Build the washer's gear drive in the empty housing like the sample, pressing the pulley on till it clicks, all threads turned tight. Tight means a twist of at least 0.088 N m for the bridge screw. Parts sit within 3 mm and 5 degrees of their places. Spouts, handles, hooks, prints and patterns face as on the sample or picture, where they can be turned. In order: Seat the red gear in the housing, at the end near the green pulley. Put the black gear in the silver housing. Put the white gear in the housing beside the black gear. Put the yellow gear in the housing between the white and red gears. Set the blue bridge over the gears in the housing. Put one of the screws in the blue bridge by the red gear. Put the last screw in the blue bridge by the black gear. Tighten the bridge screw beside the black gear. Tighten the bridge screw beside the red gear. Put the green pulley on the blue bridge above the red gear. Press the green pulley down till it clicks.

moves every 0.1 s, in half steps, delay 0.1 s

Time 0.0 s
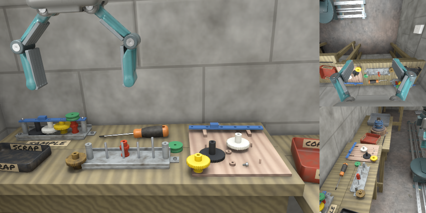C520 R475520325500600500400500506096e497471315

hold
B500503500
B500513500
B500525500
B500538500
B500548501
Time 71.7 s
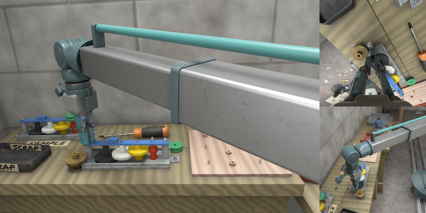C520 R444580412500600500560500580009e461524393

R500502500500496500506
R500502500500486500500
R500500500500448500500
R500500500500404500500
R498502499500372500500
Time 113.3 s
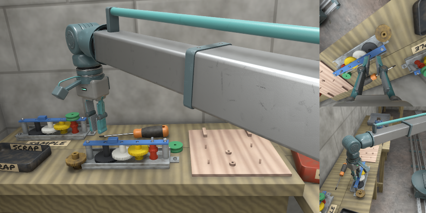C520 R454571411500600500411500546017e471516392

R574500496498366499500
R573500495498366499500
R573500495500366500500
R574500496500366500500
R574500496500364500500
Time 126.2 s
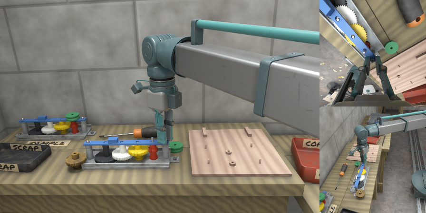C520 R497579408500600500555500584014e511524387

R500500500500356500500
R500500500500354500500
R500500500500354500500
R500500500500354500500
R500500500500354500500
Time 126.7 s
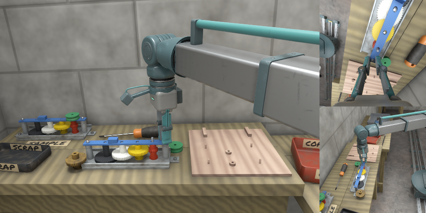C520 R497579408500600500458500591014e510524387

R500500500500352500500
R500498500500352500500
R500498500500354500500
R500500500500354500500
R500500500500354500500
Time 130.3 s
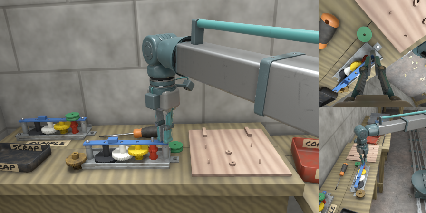C520 R497579408499600500561500421009e511524387

R498500499498646499500
R500500500500646500500
R500500500500646500500
R500500500500648500500
R500500500500648500500
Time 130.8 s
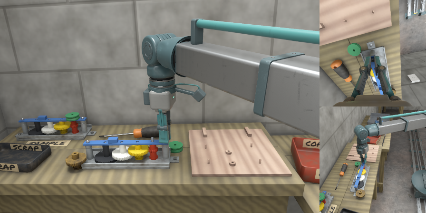C520 R497579408500600500463500407009e510524387

R498500499500646500500
R498500499500646500500
R500500500500646500500
R500500500500646500500
R500500500500646500500
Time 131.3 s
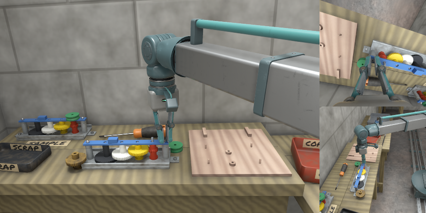C520 R497579408500600500401500485009e510524387

R500500500500646500500
R500500500500648500500
R500500500500648500500
R500500500500646500500
R500500500500646500500
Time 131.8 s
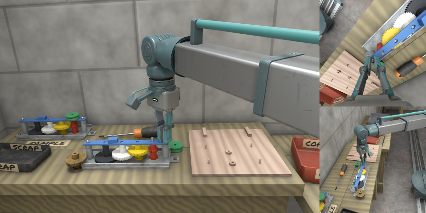C520 R497579408500600500438500578009e510524387

R500500500500646500500
R500500500500646500500
R500500500500646500500
R500500500500640500500
R500500500500600500500
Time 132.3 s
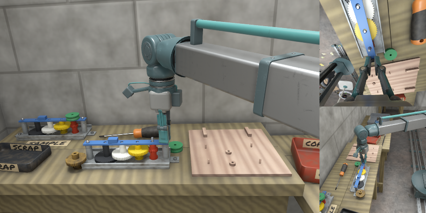C520 R497579408500600500536500593009e510524387

R500500500500556500500
hold
hold
hold
hold
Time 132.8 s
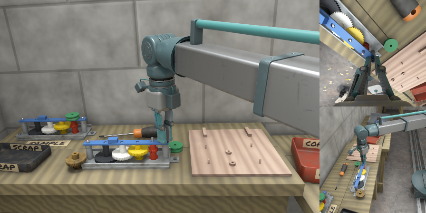C520 R497579408500600500573500569009e510524387

R500500500500496500506
R500500500500486500500
R500500500500448500500
R500500500500406500500
R502500501502374501500
R500500500500360500500
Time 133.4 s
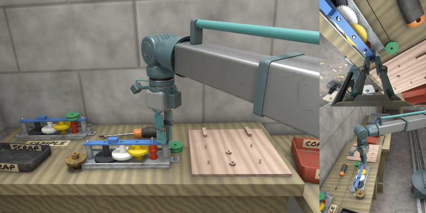C520 R497579408500600500554500584015e510524387

R500500500500356500500
R500500500500354500500
R500500500500354500500
R500500500500354500500
R500500500500354500500
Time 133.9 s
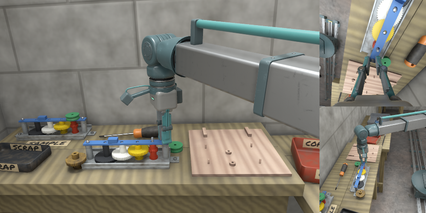C520 R497579408500600500458500591015e510524387

R500500500500354500500
R500500500500354500500
R500500500500354500500
R500500500500354500500
R500500500500354500500
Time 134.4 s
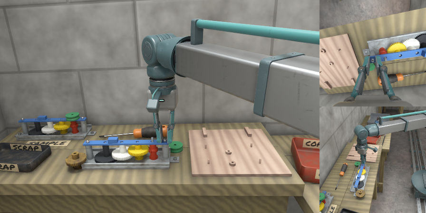C520 R497579408500600500400500509015e510524387

R500500500500354500500
R500500500500354500500
R500500500500352500500
R500500500500352500500
R500500500500354500500
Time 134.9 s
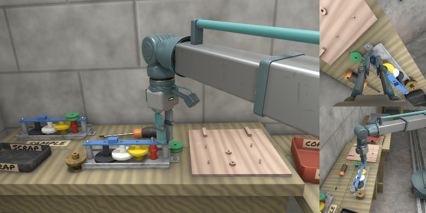C520 R497579408500600500442500419015e510524387

R500498500500354500500
R500498500500354500500
R500500500500354500500
R500500500502354501500
R500500500502354501500
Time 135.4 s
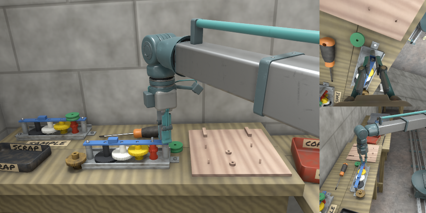C520 R497579408500600500541500409015e510524387

R500500500500354500500
R500500500500354500500
R500500500500354500500
R500500500500360500500
R500500500500400500500
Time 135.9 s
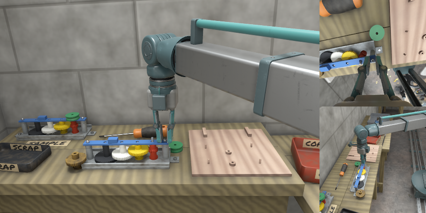C520 R497579408500600500599500489015e510524387

R500500500500444500500
hold
hold
hold
hold
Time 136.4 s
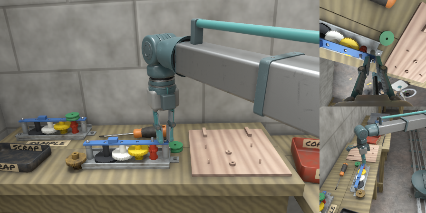C520 R497579408500600500594500533015e510524387

R500500500500504500492
R500500500500514500500
R498500499500552500500
R498500499500594500500
R500500500500626500500
R500500500500640500500
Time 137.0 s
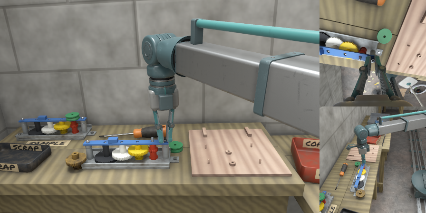C520 R497579408500600500600500510009e510524387

R500500500500644500497
R500500500500646500500
R500500500500646500500
R500500500500646500500
R500500500500646500500
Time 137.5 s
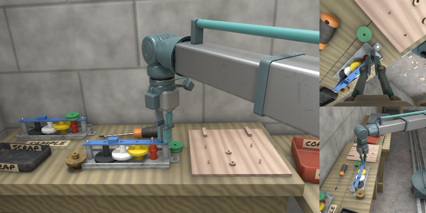C520 R497579408500600500561500421009e510524387

R500500500500646500500
R500500500500646500500
R500500500500646500500
R500500500499646502500
R500500500499646502500
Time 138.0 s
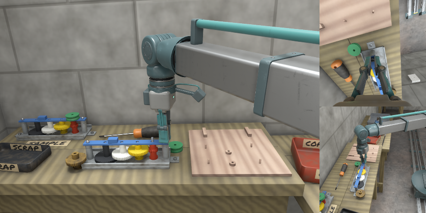C520 R497579408500600500463500407009e510524387

R500500500499648502500
R500500500498648499500
R498500499498646499500
R498500499498646499500
R500500500500646500500
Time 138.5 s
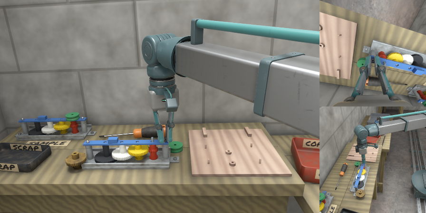C520 R497579408500600500401500486009e510524387

R500500500500646500500
R500500500500646500500
R500500500500646500500
R500500500500646500500
R500500500500648500500
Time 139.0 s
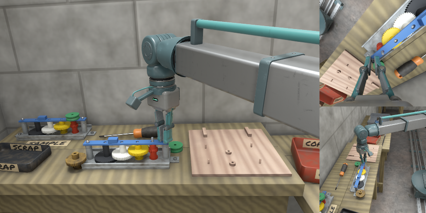C520 R497579408500600500437500578009e510524387

R500500500500648500500
R498500499500646500500
R498500499500646500500
R500500500500638500500
R500500500500600500500
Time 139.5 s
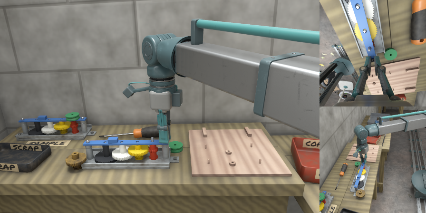C520 R497579408500600500536500593009e510524387

R500500500500556500500
hold
hold
hold
hold
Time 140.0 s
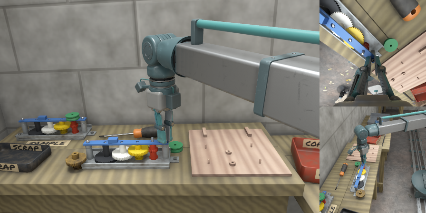C520 R497579408500600500573500569009e510524387

R500500500500496500506
R500500500500486500500
R500500500500448500500
R500502500500406500500
R500502500500374500500
R500500500500360500500
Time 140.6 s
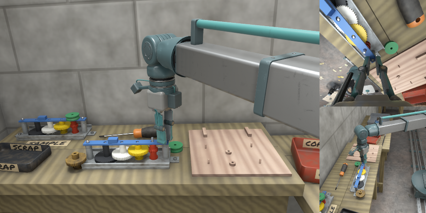C520 R497579408500600500554500584015e510524387

R500500500500356500500
R500500500500354500500
R500500500500354500500
R500500500500354500500
R500500500500354500500
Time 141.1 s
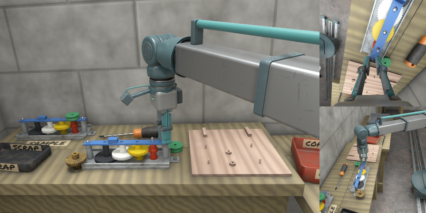C520 R497579408500600500458500591015e510524387

R500500500500354500500
R500500500500354500500
R500498500500354500500
R500498500500354500500
R500500500500354500500
